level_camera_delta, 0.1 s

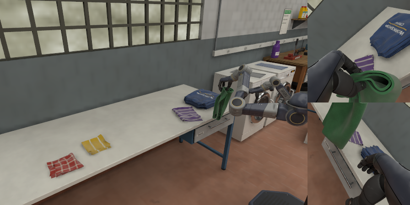R 769 660 1554, -20 98 6, -93 -21 29, 78, tips 15 0 124, 21 93 125, 4 93 125, -12 93 122, -27 92 108. L 529 540 1491, -11 98 14, 60 18 -78, 5, tips 14 -33 125, 21 -53 126, 4 -53 125, -13 -48 121, -27 -49 109. Base. Camera 1611, 0 40 92, 100 0 0

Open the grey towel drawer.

R499500499500500500501t500500500i500500500r500500500l499502499 L499500499500500500495t503474490i499515494m500506497r500501500l500500500 B500500500
